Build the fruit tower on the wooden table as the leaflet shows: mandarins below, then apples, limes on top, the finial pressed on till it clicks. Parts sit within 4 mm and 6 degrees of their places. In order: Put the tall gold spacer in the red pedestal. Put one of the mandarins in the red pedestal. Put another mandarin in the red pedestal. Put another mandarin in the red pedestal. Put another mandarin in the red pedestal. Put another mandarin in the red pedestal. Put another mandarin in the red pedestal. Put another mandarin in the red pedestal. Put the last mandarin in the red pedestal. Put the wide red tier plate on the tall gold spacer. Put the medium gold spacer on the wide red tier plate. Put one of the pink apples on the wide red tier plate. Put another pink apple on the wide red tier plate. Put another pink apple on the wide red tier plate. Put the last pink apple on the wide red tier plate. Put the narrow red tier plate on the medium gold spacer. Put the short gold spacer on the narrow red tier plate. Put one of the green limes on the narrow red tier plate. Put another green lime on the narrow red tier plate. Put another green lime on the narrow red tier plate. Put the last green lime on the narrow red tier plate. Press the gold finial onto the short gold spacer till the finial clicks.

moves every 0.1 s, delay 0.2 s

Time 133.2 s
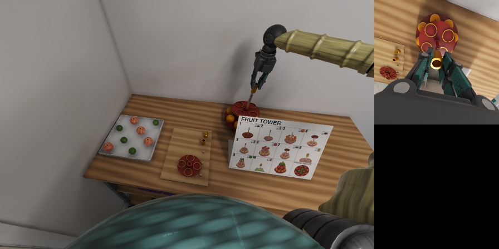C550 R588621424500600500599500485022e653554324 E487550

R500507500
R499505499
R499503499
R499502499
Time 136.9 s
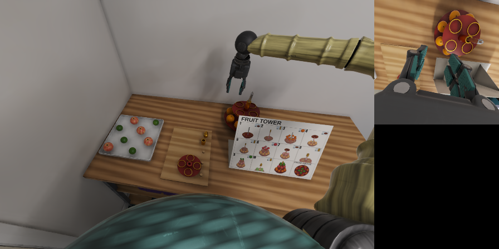C549 R553625415505600505594497467050e642549336 E487550

R443526484503509499500
R443526483503508499503
R443526483502508499500e460503530
R444526484502508499500e457507530
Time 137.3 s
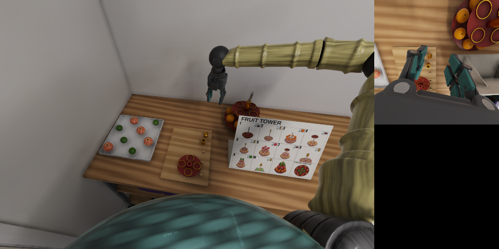C549 R528636408508599508589497455053e627548349 E487550

R444527484503508499500e454507529
R443527484503508499503e451507528
R443526483503508499500e449508526
R443526483503508499500e447511524
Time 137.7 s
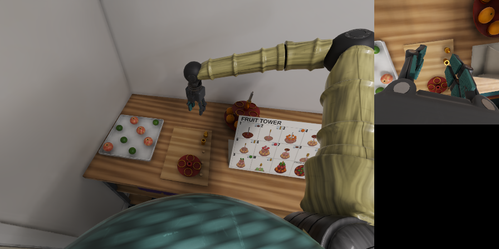C550 R504648401511599510583497444056e606551362 E487550

R443526484503508499500
R444526484503508499500
R444526483502509499500
R444526483502508500504
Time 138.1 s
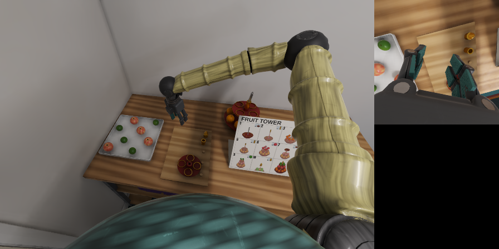C550 R480660394515598513575497434056e581556372 E487550

R444526484503508499500
R445526484503508499504e440521506
R446525484503508499500e444525503
R451522486503507499500e447522499
